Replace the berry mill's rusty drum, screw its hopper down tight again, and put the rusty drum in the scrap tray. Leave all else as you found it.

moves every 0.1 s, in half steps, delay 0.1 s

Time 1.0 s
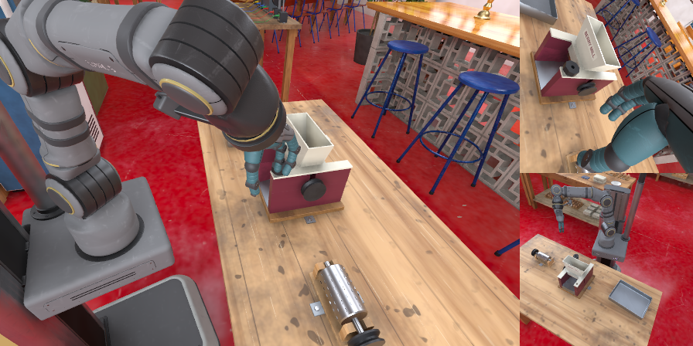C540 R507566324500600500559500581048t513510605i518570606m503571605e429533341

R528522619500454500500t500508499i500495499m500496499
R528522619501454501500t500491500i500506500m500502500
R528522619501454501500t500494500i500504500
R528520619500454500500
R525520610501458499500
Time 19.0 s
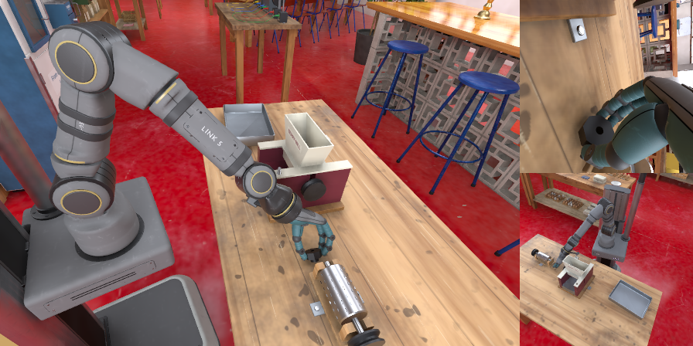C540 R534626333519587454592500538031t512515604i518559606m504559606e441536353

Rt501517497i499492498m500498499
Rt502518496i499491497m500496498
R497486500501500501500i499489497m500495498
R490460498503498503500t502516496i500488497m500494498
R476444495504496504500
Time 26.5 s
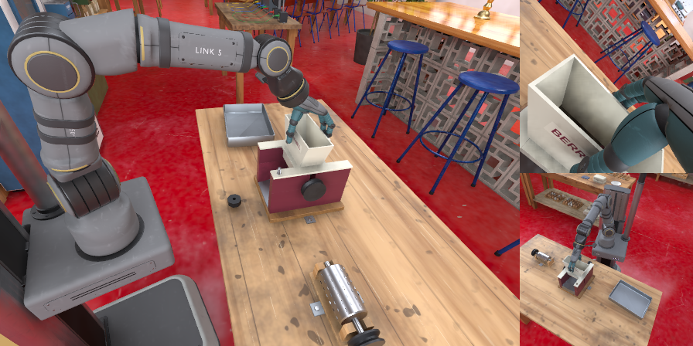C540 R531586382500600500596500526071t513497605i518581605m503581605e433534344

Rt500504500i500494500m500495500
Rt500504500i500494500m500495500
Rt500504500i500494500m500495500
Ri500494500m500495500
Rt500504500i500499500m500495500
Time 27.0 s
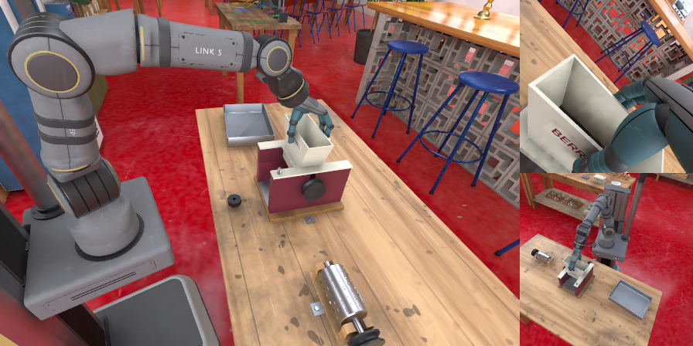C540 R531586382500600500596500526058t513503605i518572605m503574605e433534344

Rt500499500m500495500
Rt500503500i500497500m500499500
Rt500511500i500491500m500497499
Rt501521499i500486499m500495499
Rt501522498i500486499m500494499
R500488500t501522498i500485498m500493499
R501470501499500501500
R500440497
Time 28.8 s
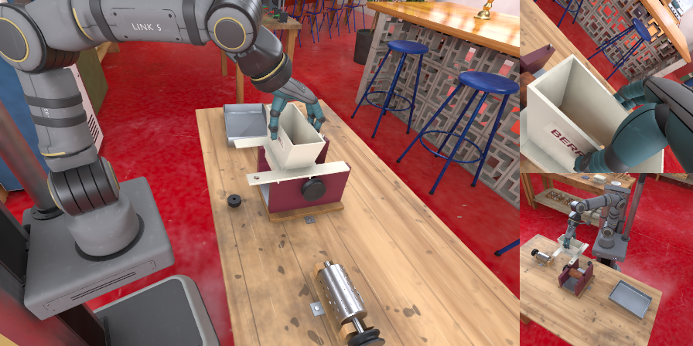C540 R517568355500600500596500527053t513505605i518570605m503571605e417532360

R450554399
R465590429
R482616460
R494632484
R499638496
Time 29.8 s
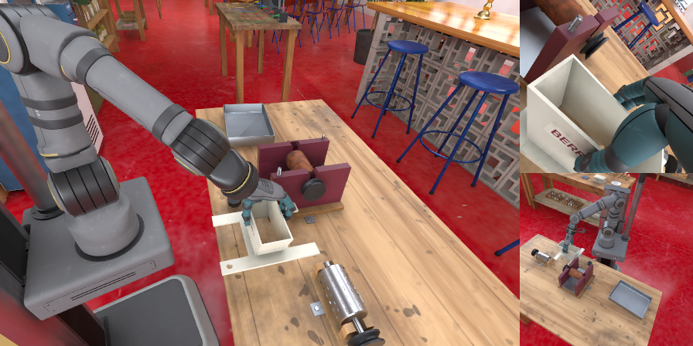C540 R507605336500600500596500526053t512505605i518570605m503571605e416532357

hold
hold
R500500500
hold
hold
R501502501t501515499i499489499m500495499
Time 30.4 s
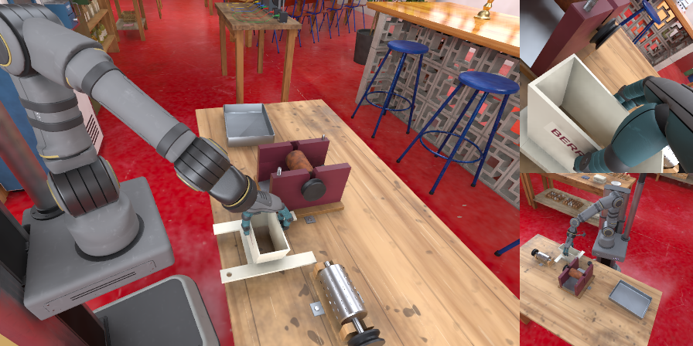C540 R507611336500600500596500526053t513504605i517570605m503570605e418532355

Rt500504500i500497500m500499500
Rt500499500i500501500m500501500
Rt500499500i500502500m500502500
Rt500499500i500502500m500503500
Rt500499500i500503500m500503500
Rt500494500i500508500m500508500
hold
Rt500496500
Rt500501500
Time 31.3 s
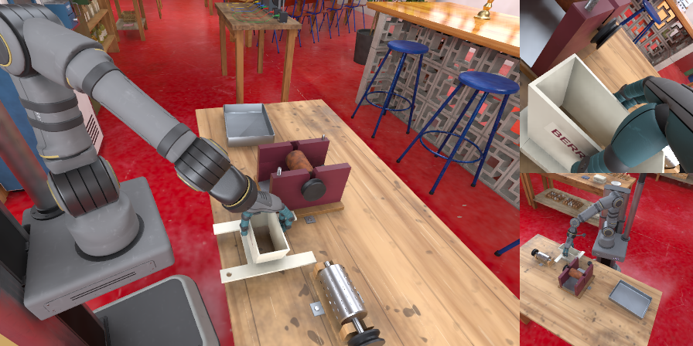C540 R507611336500600499596501526068t513498605i517578605m503578605e418532355

R501492499
R501464499e491502522
R501430501
R503396506
R509382516501500499500
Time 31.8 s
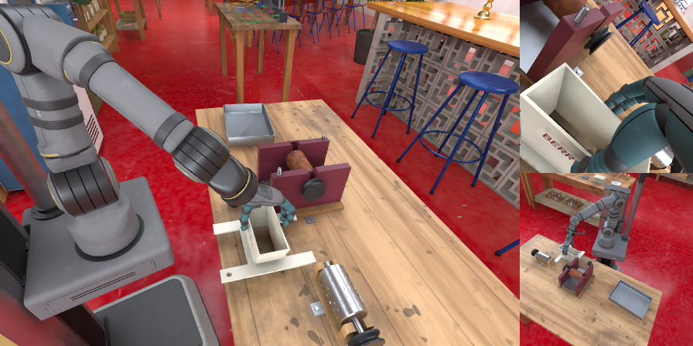C540 R507605336500600499596500526068t513499605i517580605m503580605e417532357

R525390542
R541412571
R555446601
R563474616e523498492
R569492622500500500500e535496482
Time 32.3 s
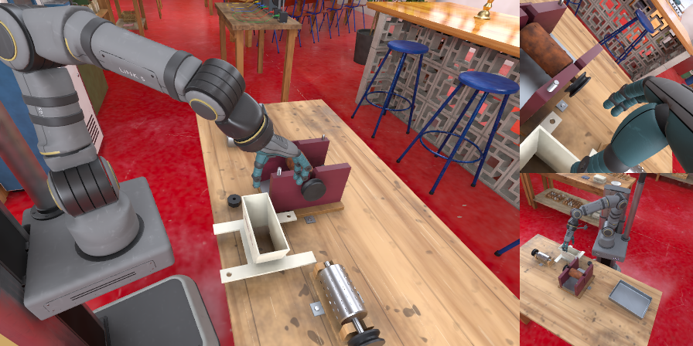C540 R514586347500600500596500526068t513499605i517580605m503580605e414533361

R570500623
R569506624500500500500
R566514619
R556542598503500497500e585510400
R545572575
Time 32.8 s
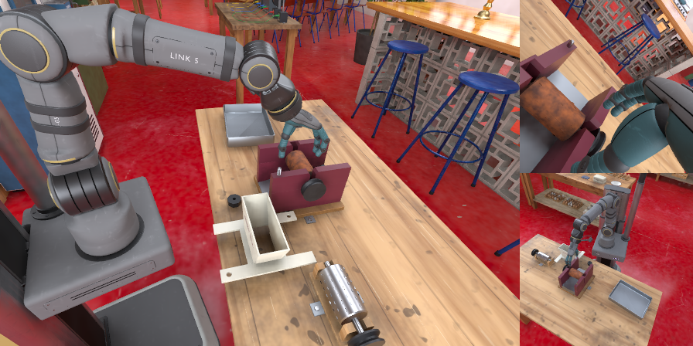C540 R527588372498600499596502526068t513499605i517580605m503580605e424532351

R526598546
R512604525
R504592507
R501574501
R500548500
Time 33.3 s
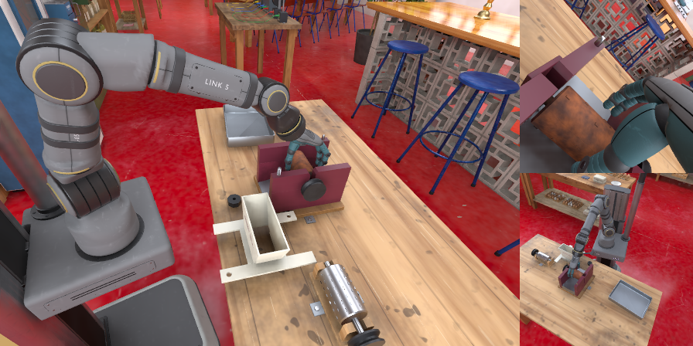C540 R531605379500600500597500526069t513499605i517580605m503580605e437535341

hold
hold
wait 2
Rt500503500i500496500m500496500
Rt500505500i500494500m500495500
Rm500495500
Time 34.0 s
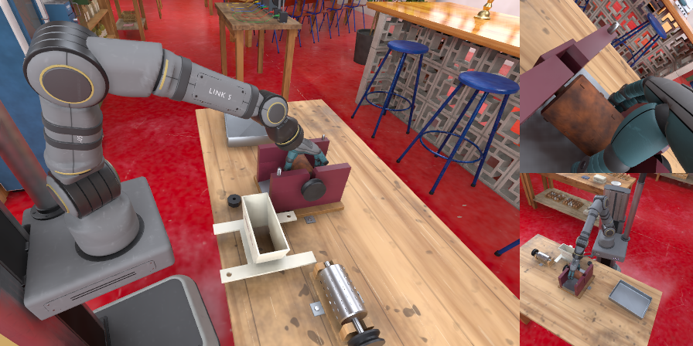C540 R531610379500600500597500526067t513499605i517579605m503580605e439536341

Rt500504500i500494500m500495500
Rt500504500i500494500m500495500
Rt500504500i500494500m500495500
Rt500504500i500495500m500495500
Rt500504500i500495500m500495500
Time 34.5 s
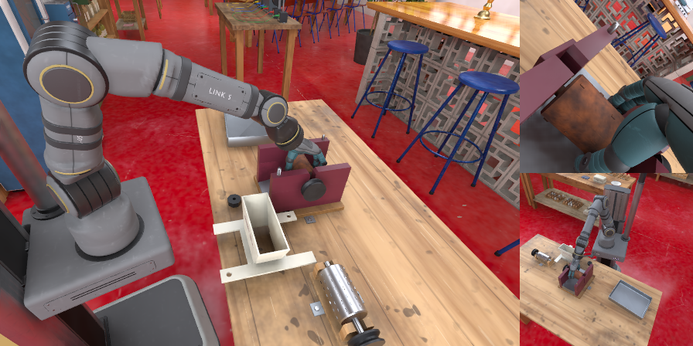C540 R531609379500600500597500526052t513506605i517570605m503571605e439536341

Rt500504500i501500500m500495500
Rt500499500i500501500m500495500
Rt500508500i500495500m500498500
Rt501521497i499486498m500494498
Rt502533492i499479495m500490497
Rt502534491i500478495m500489497
R501494499t503535490i500477494m501487497
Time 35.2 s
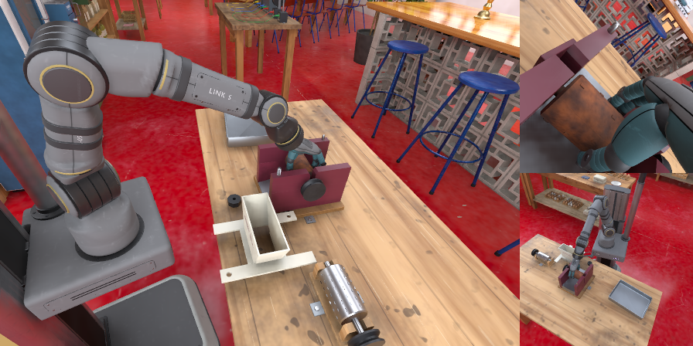C540 R531610379500600500597500526044t513510605i517566605m503567605e439536341

R501474499
R501448499
R501422501m500487497
R500400503
R494386514
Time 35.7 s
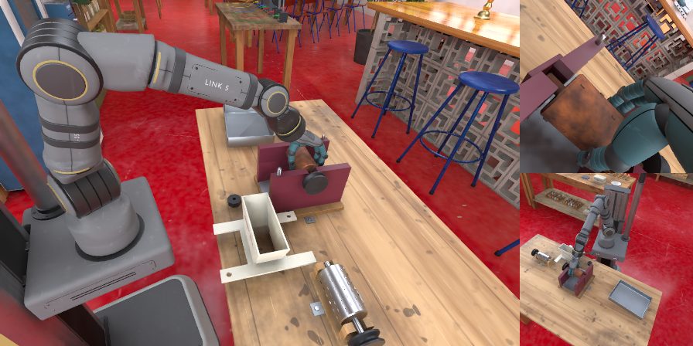C540 R531602379500600500597500526044t513510605i518566605m504567605e437535341

R486384532
R472410564499502501500
R459444595
R449474615500504500500
R446488624500504500500
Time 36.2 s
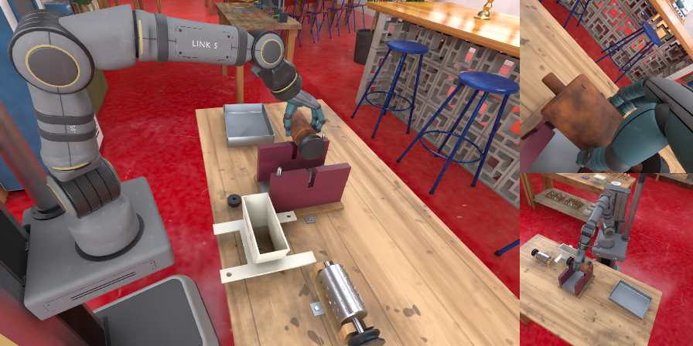C540 R527585390500600500597500525044t513510605i518566605m504567605e432533346

R443494627500504500500
R444496628500504500500e533510513
R444498628e545514516
R444496628501504499500e553518525
R445496627
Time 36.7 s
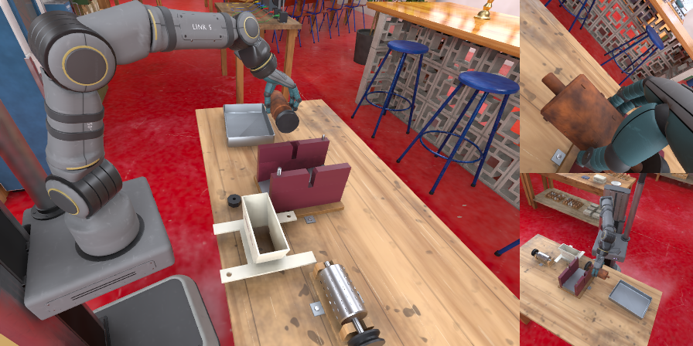C540 R515584416500600499597500523044t513510605i518566605m504567605e435534350

R444496628501504499500
R444496625500504500500
R443498627500504500500
R443500627500504500500
R444508625
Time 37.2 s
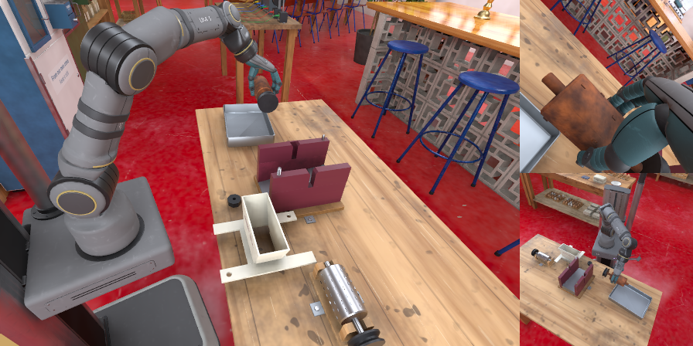C540 R504584442500600499598500520044t513510605i518566605m504567605e446540360

R444528620500504500500
R450552608
R460582586e514552571
R472600561503502500500
R485602533
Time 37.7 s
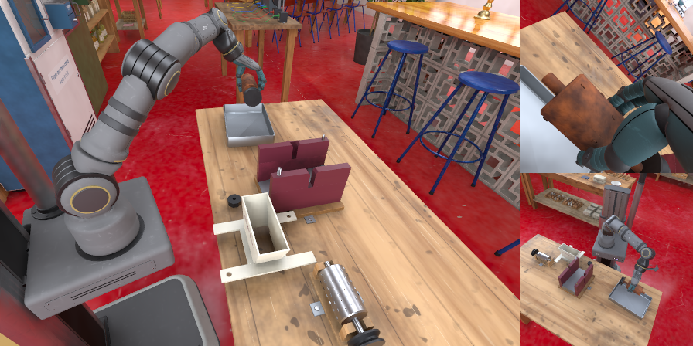C540 R495594464500600499598500517044t513510605i518566605m504567605e451550380

R491588514
R497556503
R499526499
hold
hold
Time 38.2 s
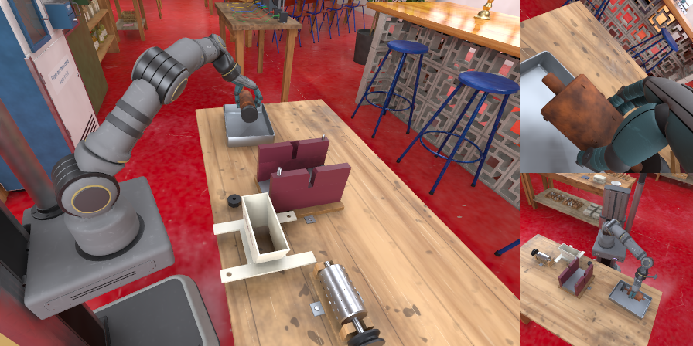C540 R493609467500600500599500517044t513510605i518566605m504567605e453554383

hold
hold
hold
R500492497
R499492496
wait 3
R500520497
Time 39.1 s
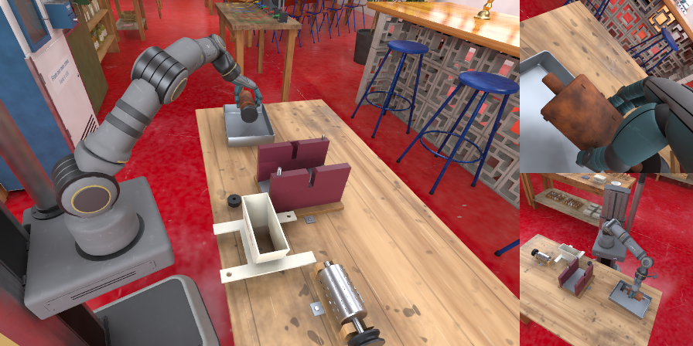C540 R493608467500600500599500517044t513510605i518566605m504567605e453554383

R500544497
R500568497
R501572499
R500562497
R500546497
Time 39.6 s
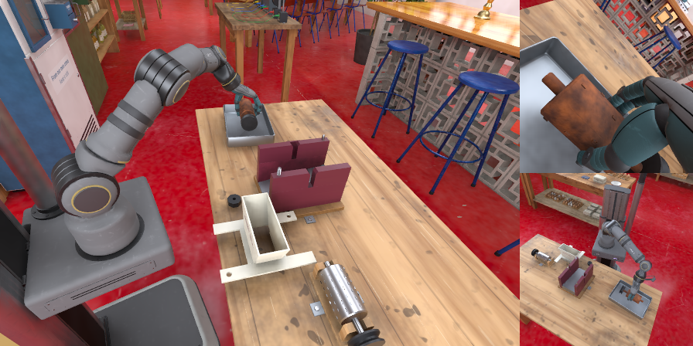C540 R493618467500600500599500517044t513510605i518566605m504567605e454556384

R500526497
R500510497500500500500
hold
hold
hold
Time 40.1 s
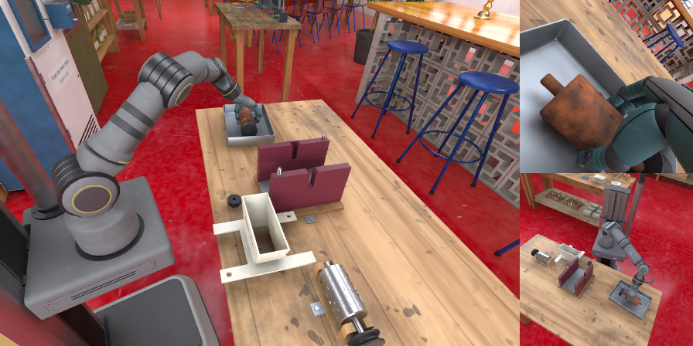C540 R493624467500600500599500517044t513510605i518566605m504567605e455557385

hold
R501498499t501518497i499488498m500493498
Rt501500500i500499500m500499500
Rt500499500i500501500m500501500
Rt500499500i500502500m500502500
Rt500499500i500502500m500503500
Rt500499500i500503500m500503500
Rt500493499i500508500m500508500
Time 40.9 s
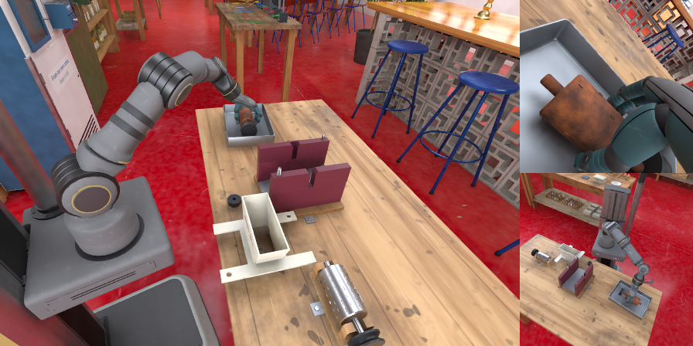C540 R493624467500600500599500517050t514507605i518569605m503569605e455557385

Rt499490499i500513500m500512500
Rt499492500i500509500m500509500
hold
Rt500500501
Rt500501500
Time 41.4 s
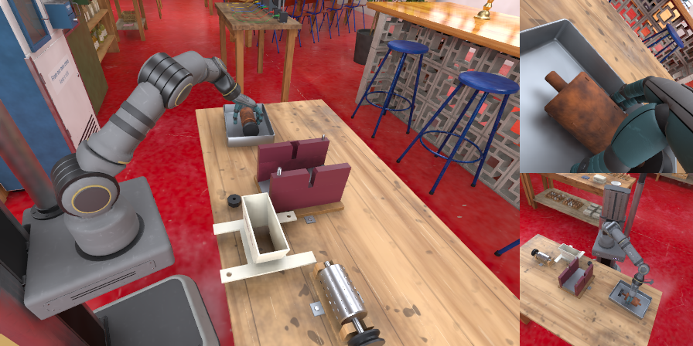C540 R493624467500600500599500517070t513498604i518580605m503580605e455557385

R501480499e503500494
R501448499
R503408497500498500500
R502378496
R503364483
R510360466500498500500
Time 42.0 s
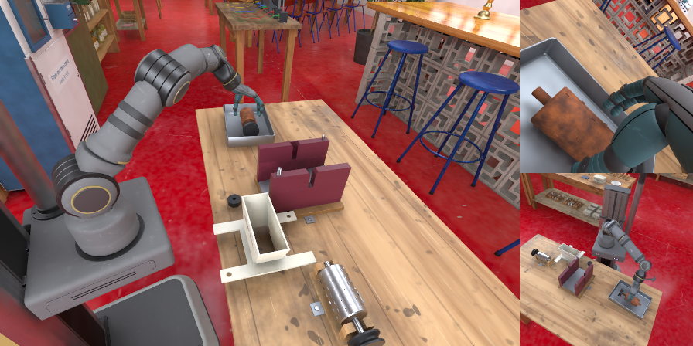C540 R493613467500600500598500517069t513499604i518580605m503580605e454555383

R518372440e485452446
R528392412500496500500e486444423
R536422388e480440404
R542452371e466440395
R544476362499498499500
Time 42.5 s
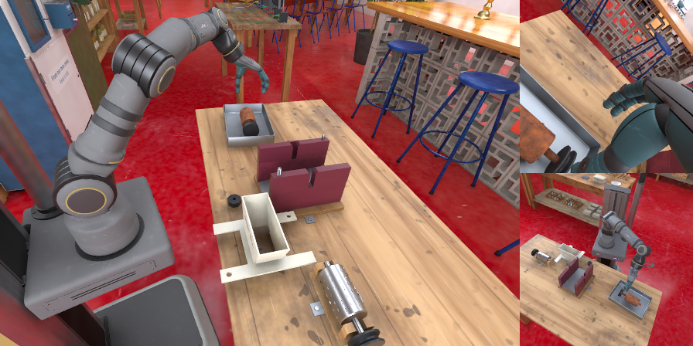C540 R497589455500600500598500519069t513499604i518580605m503580605e450545371

R544490359
R544498356499498501500
R547500356499498501500
R547500356
R547500356
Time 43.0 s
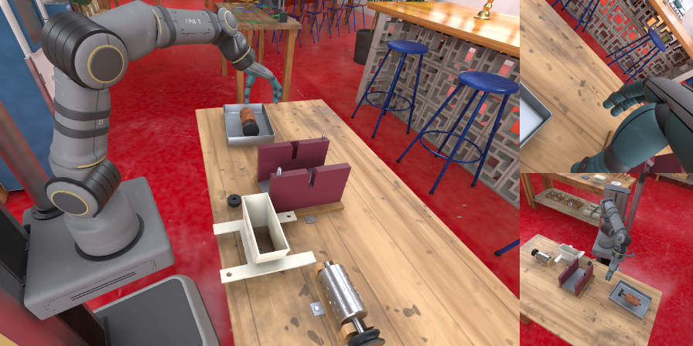C540 R505586427500600500598500521069t513499604i518580605m503580605e436534354

R547500356500500500500
R547500356500498500500
R547498356
R547498356
R547498356500498500500
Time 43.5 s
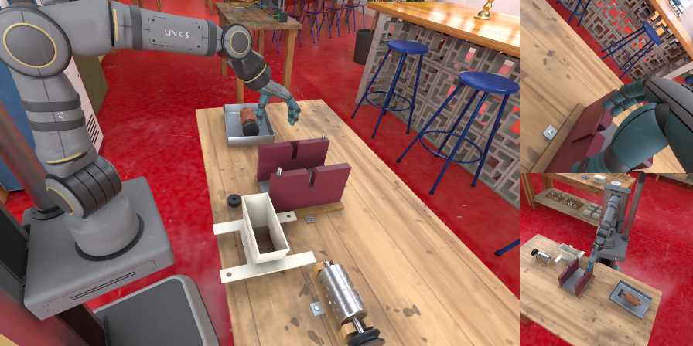C540 R514586398500600500597500522069t513499604i518580605m503580605e419532355

R545500357
R545500357
R545500357499498501500
R545500357
R547500356499496499500
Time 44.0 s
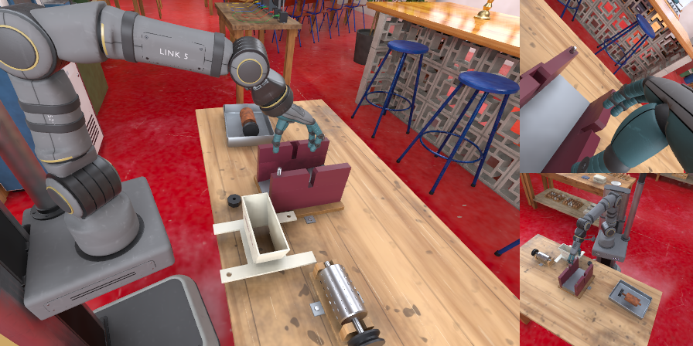C540 R523586369500600500597500523069t513499604i518580605m503580605e421532352

R545502357
R545500357
R545500357
R545500357499498501500e559520434
R545502357e561528427
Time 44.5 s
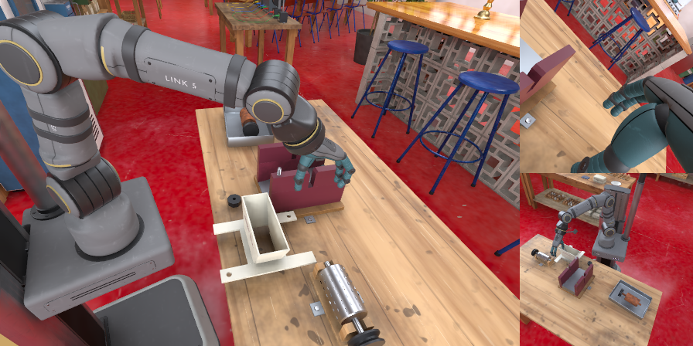C540 R532586340501600500597499525069t513499604i518580605m503580605e431533343

R547504359
R542522366500498500500
R539552380
R529580408
R518592443499500499500
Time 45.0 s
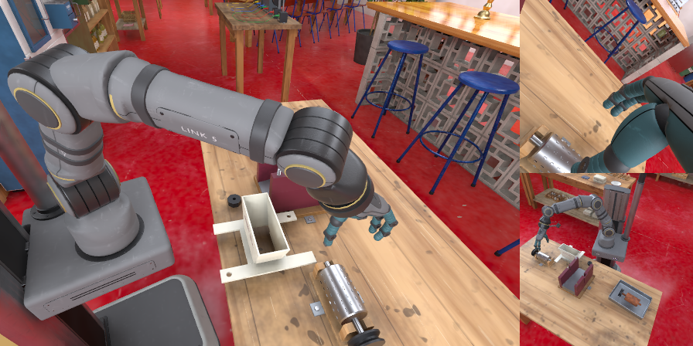C540 R541588312500600500596500527069t513499604i518580605m503580605e443540329

R508578473
R503548492
hold
hold
hold
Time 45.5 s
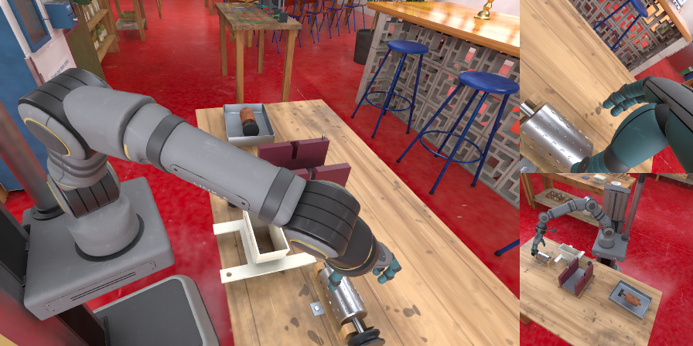C540 R543602304500600500596500527069t513499604i518580605m503580605e447544323

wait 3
R500502503
R501502504
R501502504
hold
hold
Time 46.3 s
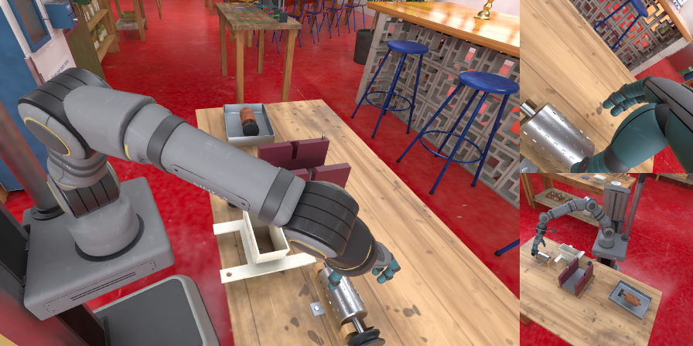C540 R543602305500600499596500527069t513499604i518580605m503580605e447544324

R500528500
R499556499
R499578499501500501500
R500580500
R500574500
